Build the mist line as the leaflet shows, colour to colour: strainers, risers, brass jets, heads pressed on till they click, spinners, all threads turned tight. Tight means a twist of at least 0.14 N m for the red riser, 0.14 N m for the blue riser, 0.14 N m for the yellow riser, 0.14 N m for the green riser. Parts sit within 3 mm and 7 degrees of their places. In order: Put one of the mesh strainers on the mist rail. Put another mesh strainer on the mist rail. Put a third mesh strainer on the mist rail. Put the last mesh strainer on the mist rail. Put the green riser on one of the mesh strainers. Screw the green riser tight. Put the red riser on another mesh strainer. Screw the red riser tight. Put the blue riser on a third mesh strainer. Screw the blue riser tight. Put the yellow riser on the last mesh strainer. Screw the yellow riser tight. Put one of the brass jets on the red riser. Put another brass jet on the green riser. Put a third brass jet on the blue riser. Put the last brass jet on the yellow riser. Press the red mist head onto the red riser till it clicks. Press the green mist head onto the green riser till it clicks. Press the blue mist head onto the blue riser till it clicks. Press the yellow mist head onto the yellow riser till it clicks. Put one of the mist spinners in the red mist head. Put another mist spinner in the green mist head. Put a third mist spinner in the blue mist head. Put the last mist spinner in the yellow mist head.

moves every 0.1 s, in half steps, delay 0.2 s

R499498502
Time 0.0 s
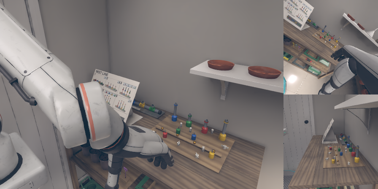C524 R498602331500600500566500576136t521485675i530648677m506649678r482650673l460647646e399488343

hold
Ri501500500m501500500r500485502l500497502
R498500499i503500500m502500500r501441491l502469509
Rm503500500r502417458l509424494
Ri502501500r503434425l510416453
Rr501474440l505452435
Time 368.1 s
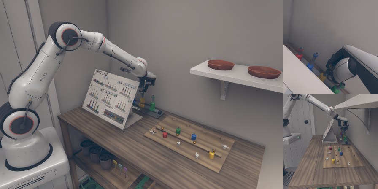C524 R506626531498597523541480589010t521548676i534580678m508578677r486562579l469559572e429524424

R498496502482500498500t500496500r500499506l501498507
R498496502484500499500t500501500i499502500r500495507l501499505
R500496502484502499500r500497508l502497505
R498494502482502496500l501498504
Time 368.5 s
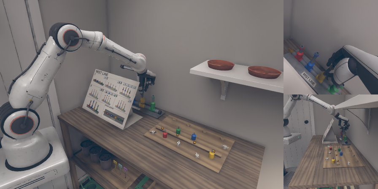C524 R506626531498599512540489591024t521542676i534588678m508588677r486560585l469557577e428525425

R498496502482498496500r500500503l501499505
R500498500490486498500r500500502l500500503
R500498498496472499500r500500502
R501496496500464500500l500500501
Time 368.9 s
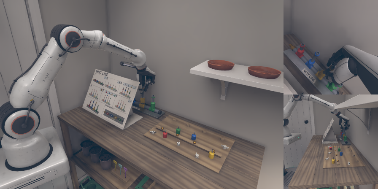C524 R506625531500600500539500592022t521545676i533588678m508588677r486557592l470555583e428527428

R500496498502462500500
R500498498502460500500
R498498498502462502500
R501498496502478502500
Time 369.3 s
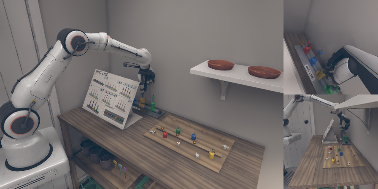C524 R506625531501600499513501599022t521545676i533588678m508588677r486557594l469555585e433531430

R501498496
hold
hold
R498498498500500500500
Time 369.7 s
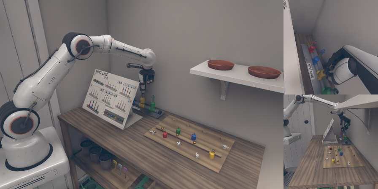C524 R506625531500600500499500600022t521545676i533588678m508588677r486557594l469555585e436534431

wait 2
R500498498500502500500t500504500i500495500m501496500
R500498498500504500500
R498498498500504500500t500504500i500495500m500496500
R498498498500504500500t500504500i500495500m500496500
R498498498500504500500t500504500i500495500m500496500
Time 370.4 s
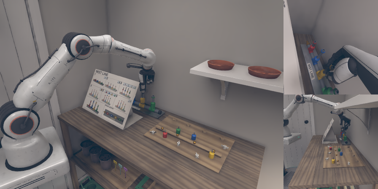C524 R506625531500600500501500600015t521548676i533584678m509585677r486557594l469555585e436534431

R498498498500506500500t500504500i500494500m500496500
Rt500499500i500499499m500496500
R498498498500504500500i500500499m500495500
R500498498500504500500t501507498i499495499m500499499r500500499l501501499
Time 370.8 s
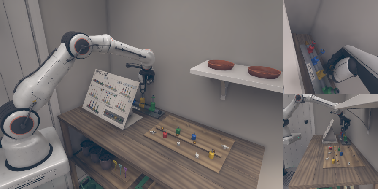C524 R506625531500600499504501600008t521551677i534580679m509581678r486557594l469555585e436533431

R499498496500506500500t501512497i499493499m499498498r500500496l501501496
R499498496t501513497i499493498m499497498
R498498498500508498500r500500496l501501496
R500498500500526498500m500495498r500500496l501501496
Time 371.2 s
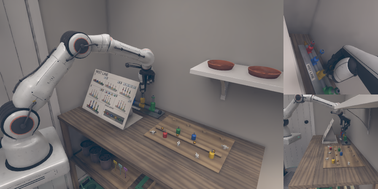C524 R506625531500600499508501600006t521552676i534578679m509580678r486557591l470556582e435533431

R498498500500542500500i498493498r500500496
R498498500500548500500t503513496r500501496l500501497
R498500500500548498500t504514495i498492497m500495497r500501496l500501497
R498500500500542498500t504515495r499501496l500501497
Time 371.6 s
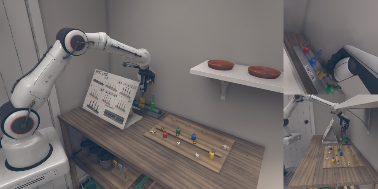C524 R506625531499600499530501595005t520552677i534577678m509579677r486557586l470557577e430528429

R498498500500538498500r499501496l500501497
R498498500498538498500
R498498500498536498500r500502498l500501498
R498498500498536498500
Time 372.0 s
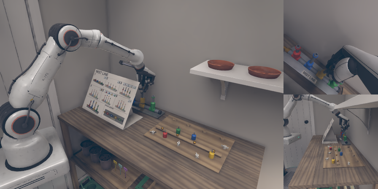C524 R506625531499600500556500583004t520553676i534577678m509579677r486558582l469558574e426526429

R498498500498538500500
R500498500500540500500
R500500500500544498500
R500498500498554498500t506515496i498492497r499501499
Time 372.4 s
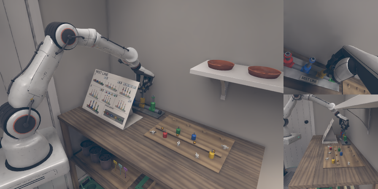C524 R506625532499600500579501561004t519553676i534577678m509579677r486560580l469559572e422525431

R500498500498564500500
R500498500498574500500
R500498500497582497500
R502498500497578497500
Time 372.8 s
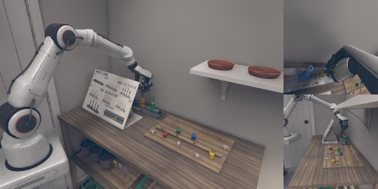C524 R506625532499600501596501529004t520553676i534577678m509579677r485561579l469559572e420527435

R502498500498564500500
R500498498498536500500
hold
R500498498498502500500
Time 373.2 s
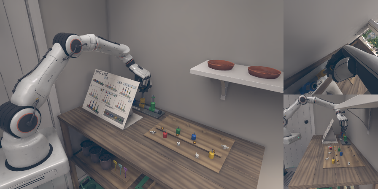C524 R506625532500600501596500471004t520553676i534577678m509579677r485561579l469559572e422539448

hold
hold
R502498498500498500500t505511497i498493498m500496499
R502498498500492500500t502504499i499498499m500499499
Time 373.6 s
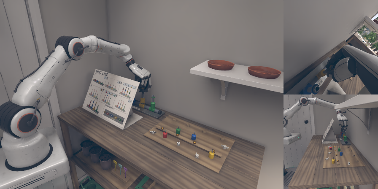C524 R506625532500600500595500468004t520553676i534577678m509579677r485561579l469559572e422540449

R501498496500468500500t500499500i500501500m500501500
R501498496500442500500t500499500i500501500
R501498496500426500500t500499500i500502500m500503500
R499498496502416500500t500499500i500502500m500503500
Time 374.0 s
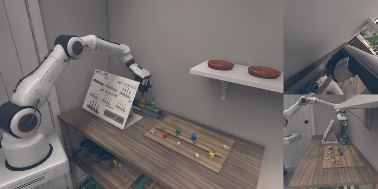C524 R506625532500600499598500479006t520551677i534578678m509580677r485561579l469559572e421537446

R499496496504422501500t500495499i500507499m500507500r500499502l500499502
R499496496504434501500t500493500i500509500m500507501r501496505
R499496496502444500500t501496500m500504501r500498508l501497507
R501496494502452500500i499503500r500499505l501498504
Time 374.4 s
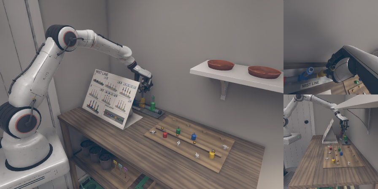C524 R506626532500600498593501536013t520549677i534581678m509584677r485560580l469559572e421527435

R503496497504458501500r500500503l501498507
R501496496504460501500r500500503l501499506
R501496496504462501500r500500503l501499505
R501496496502464500500r500500503
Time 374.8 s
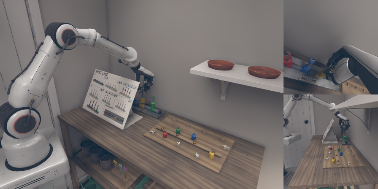C524 R506626532501600499570501571022t521544677i533588678m509588678r486558588l469556581e423525430

R501498496502462502500r500500503l500500501
R500498498502460502500r500500503
R500498498502456502500
R498498498502452502500
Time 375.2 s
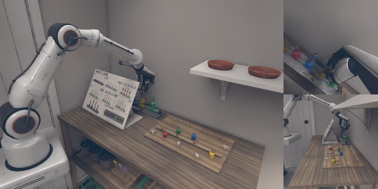C524 R506625531501600499547501588022t521544677i533588678m509588678r486557592l469555584e428527429

R500498498502446502500
R501498496502446502500
R501498496502462502500
hold
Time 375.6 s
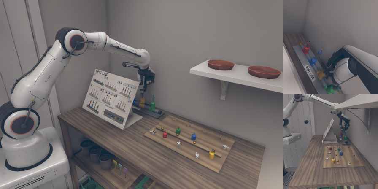C524 R506626531501600499516501599022t521544677i533588678m509588678r486557593l469555584e433531430

hold
Rt500501500m500499500
R498498498502504500500t500505500i500497500m500495500
R498498498500506500500
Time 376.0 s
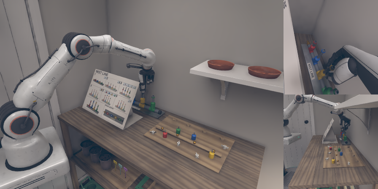C524 R506626531500600499499501600022t521544677i533588678m509588678r486557593l469555584e436534431

R498496500500504500500t500505500i500496500m500495500
R498498500500504500500t500505500i500496500m500495500
R498498498500504500500i500496500m500495500
R498498498500504500500t500499500i500496500m500495500
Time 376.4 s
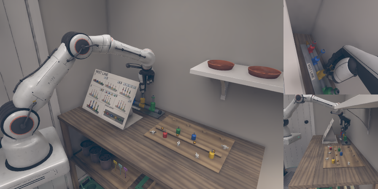C524 R506626531500600500503500600012t521550677i533584678m509582678r486557593l469555584e436534431

R498498498500504500500i500496500m500500499
R498498498500506500500i500496500
Ri500496500
R500498498500504500500t501505499i500499500m500498500
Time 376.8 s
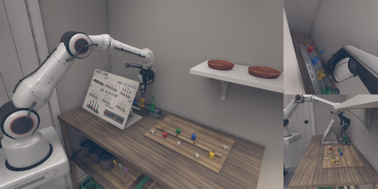C524 R506625531500600499505501600009t521549677i534580678m509580678r486557593l469555584e435533431

R500498498500508500500t501510497i499498498m500495498r500500498l501501498
R498498498502526500500t501514496i499496498m499493498r500500496l501501496
R498498498502544498500t501511497m499495498r500500496
R498498498500548498500r500500496l501501496
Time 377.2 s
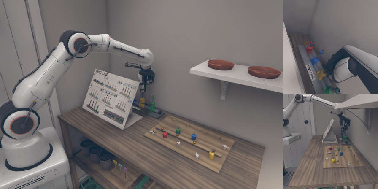C524 R506626531499600499513501599006t521551676i534578677m509579678r486558592l470556583e433531430

R498498500498546500500t502512496i498495498m500494497r500500496l501501497
R498498500500544500500t502513496r500501496l501501497
R498498500500540498500t502514496i498494498m500493497r500501496l500501497
R498498500498536498500t503514496r500501496l500501497
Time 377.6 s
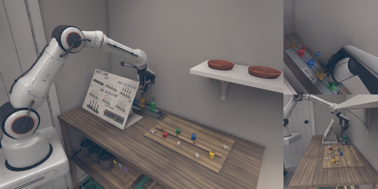C524 R506626531499600500547501588005t520552676i533577677m509579677r486558587l470557578e427526429

R498498500498534498500i499494498r499501496l500501497
R498498498498536498500
R498498500498538498500r499502498l500501498
R498498500498540500500
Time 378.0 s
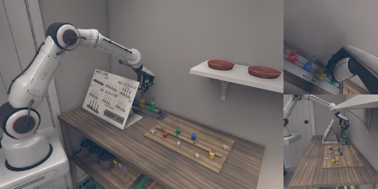C524 R506626532499600500566500575005t520552676i533577678m509579678r486559582l470558574e424525430

R498498500498544500500
R498498500498554500500r500501499
R498498500498564498500
R500498500498576498500
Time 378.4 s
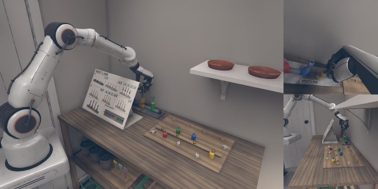C524 R506626532499600500588501547005t520552676i534577678m509579678r485560580l469559573e421526434

R500498500498582498500
R500498500498578500500
R500498500498564500500
R500498500496536499500
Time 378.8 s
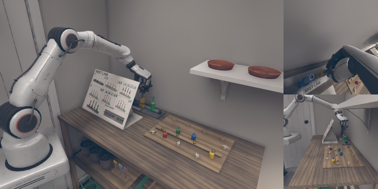C524 R506626532500600501600500499005t520552676i534577678m509579678r486561580l469559572e420532441

R498498498498514500500
hold
hold
R500498498498498502500t502508498i499497499m500495498
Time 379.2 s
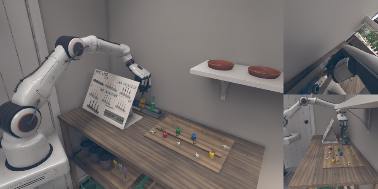C524 R506626532501600500595499468005t520552676i534577677m509579678r486561580l469559572e422540449

R500498498498492500500t501503499i500499499m500498499
R498498498500468500500t500499500i500501500m500501500
R499498496502442500500t500499500i500501500
R499496496502424500500t500498500i500502500m500502500
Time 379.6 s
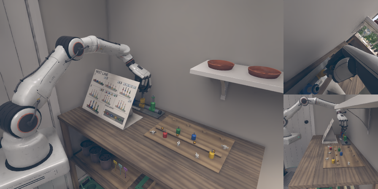C524 R506626532501600499597499474006t520551676i534578677m509579678r486561580l469559572e421537447

R498496498502418500500t500498500i500502500m500503500
R498496498502424500500t500495500i500507500m500507500r500499502l500499502
R499496496504434501500i500507500m500508500r500498506l500500504
R499496496504444501500m500505500r500499505l500499505
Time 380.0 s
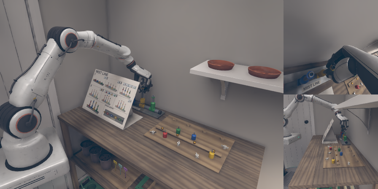C524 R506626532500600498595501530012t520549677i534581678m509582678r486561580l469559573e420527435

R501496494504452501500t501499500r500498509l502496506
R503496497504456501500l501497505
R503496497504462501500i500501500r500499506l501499505
R501496496502464500500l500500503
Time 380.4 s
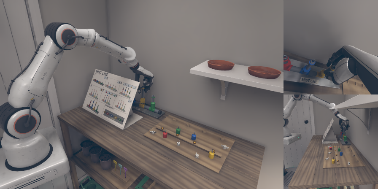C524 R505626532500600499575501566022t521545677i534587678m509589678r486558589l470556580e423525430

R499498496502462500500r500500502l501500503
R498498498502462502500
R500498498502460502500
R500498498502456502500
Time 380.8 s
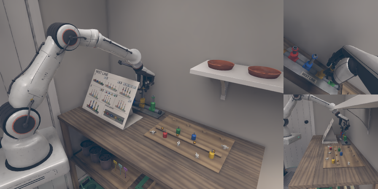C524 R506626531501600499556500583022t521545677i534588678m509589678r486557593l470555584e425525429

R500498498502452502500
R500496498502448502500
R500498498502446502500
R498498498502462502500
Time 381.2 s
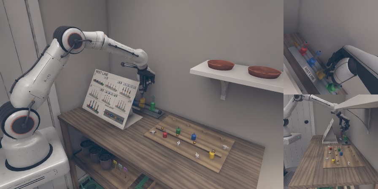C524 R506626531501600499526501596022t521545677i534588678m509589678r486557594l470555585e431529430

R498498498502484502500
hold
hold
R498498498500502502500t500504500i500497500m500497500
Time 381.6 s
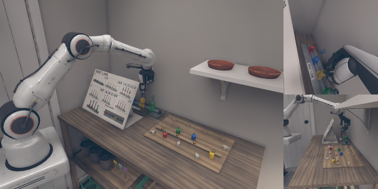C524 R506626531501600500499500600022t521545677i534588678m509589678r486557594l470555585e436534431

R498498498500504502500t500505500i500496500m500495500
R498498498500504500500t500505500
R498498498500504500500t500504500i500496500m500495500
R498498498500506500500t500504500i500496500m500495500
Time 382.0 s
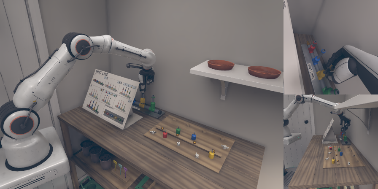C524 R506626531500600499501501600016t521548677i534586678m509586678r486557594l470555585e436534431

R500498498t500499500i500496500m500495500
R500498498502504500500i500496500m501500500
R498498498502504500500i500496500
R498498498500504500500i500496501m500501500
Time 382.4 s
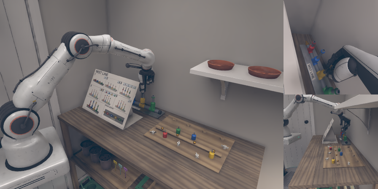C524 R506626531500600499504501600009t521550677i534581678m509581678r486557594l470555585e436534431

R498498498500506498500t500502500i499500500m499499500
R498498498500506498500t501507498i499498498m499496498r500500499l500500499
R498496498500508500500t501512497i499497498m500494498r500500496l500500496
R500498498500524500500i499496498m500495498l501501496
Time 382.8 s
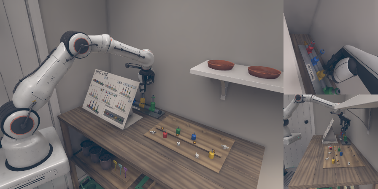C524 R506626531500600500508500600009t521549677i534577679m509581678r486557594l470555585e435533431

R500496498500542500500i499496499r500500496l501501496
R498498498500548500500t501511497i499495499m499495498r500500496l501501496
R498498498500548498500t501512496i499494498m500494497r500500496
R500498498500544498500t502513496m500493497r500501496l500501497
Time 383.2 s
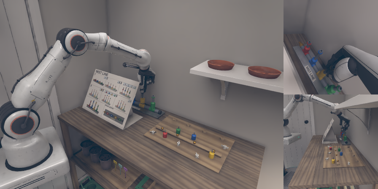C524 R506626531499600500530500595006t521552676i534577678m509580678r486557589l470557580e430528429

R498498498498538498500t502513496r500501496l500501497
R498498498498536498500r500501496l500501497
R498498498498536498500r499501496l500501497
R498498498498536500500
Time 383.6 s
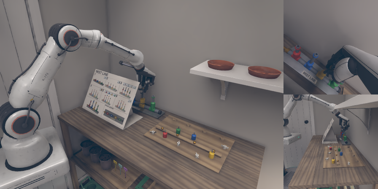C524 R506626531499600500556500583005t521552676i534577677m509580678r486558584l470558576e426526429

R500498498498536500500r499502498l500501498
R500498498498540500500
R498498498498544500500
R498498498498554500500
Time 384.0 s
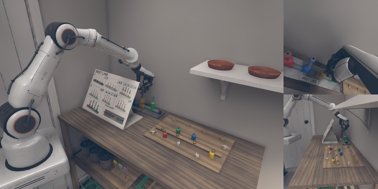C524 R506626532499600500576500565005t521552676i534577677m509580678r486559580l469559573e423525430

R500498498498566498500
R500498498498578498500
R500498498498582500500r500501499
R500498498498578500500
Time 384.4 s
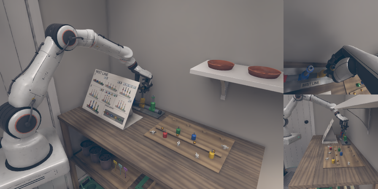C524 R506626532499600501596500529005t521552676i534577677m509580678r485560580l469559572e420527436

R500498498498564500500
R498498498498536500500
hold
R501498496498502502500
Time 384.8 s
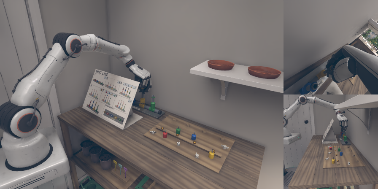C524 R506626532501600501596500474005t521552676i534577677m509579678r486561579l469559572e421538447

hold
hold
R499498496500498500500t502511497i499497499m499495498
R499498496500492500500t500504499i500499500m500498499
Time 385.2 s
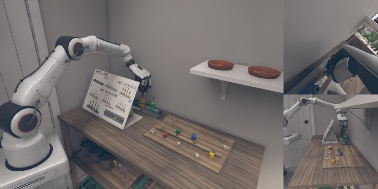C524 R506626532501600500595500468005t521552676i534577677m509579678r486561579l469559572e422540449

R501498496500468500500t500499500i500501500m500501500
R501498496500442500500t500499500
R499498496500424500500t500498500i500502500m500503500
R497498495502418500500t499498500i500503500m500503500
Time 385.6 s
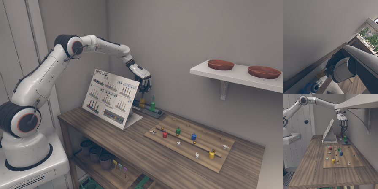C524 R506626532500600500599500485008t522550677i534578678m509580678r486561579l469559572e421534444

R497496495504424501500t499495500i500507500m500506500r500499502l500499502
R499496496504432501500i500508500m500506500r500496504
R499496496504442501500r500498508l500499506
R501496496504452501500r500499506l502496506
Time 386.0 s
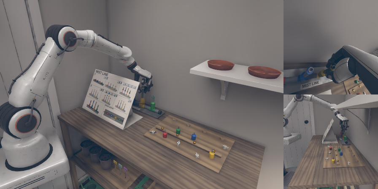C524 R506626532500600499591501542017t521546677i534583678m509585678r486560581l468559573e421526433

R501494496502458500500r500500504l501498507
R500496498502460500500r500500503l501499505
R500496498504462501500r500500503l500501504
R500498498504464501500r500500503l501500503
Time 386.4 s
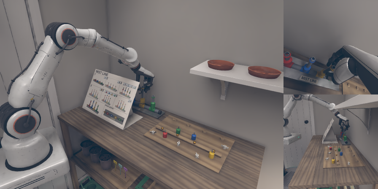C524 R506626531500600499570501571022t521544677i534588678m509588678r486557588l469556581e424525430

R498496498502462502500r500500503
R498498498502460502500r500500503
R500498498502456502500
R501498496502450502500
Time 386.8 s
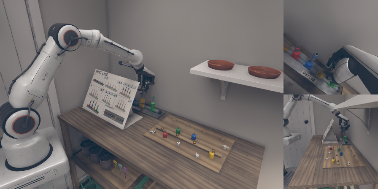C524 R506626531500600499547501588022t521544677i534588678m509588678r486557592l470556584e428527429

R500496498502448502500
R500498498502446502500
R498498500502462502500
R498498498502484502500
